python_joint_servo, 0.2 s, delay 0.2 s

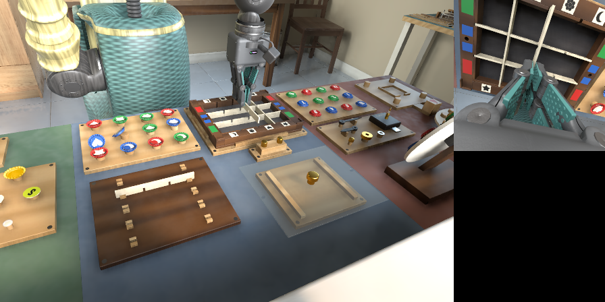R joints 157 5 57 109 -23 -65 65, 483 168 57, -2 0 -100, 0 -100 0, 2. Torso joints 205. Camera 1049 -156 381, -70 37 -61, 41 91 7
arm.servo_j([2.749, 0.079, 1.000, 1.900, -0.399, -1.129, 1.140])
arm.gripper.move(0.002)
torso.move(0.205)

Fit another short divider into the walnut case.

arm.servo_j([2.739, 0.078, 0.998, 1.900, -0.400, -1.128, 1.130])
arm.gripper.move(0.000)
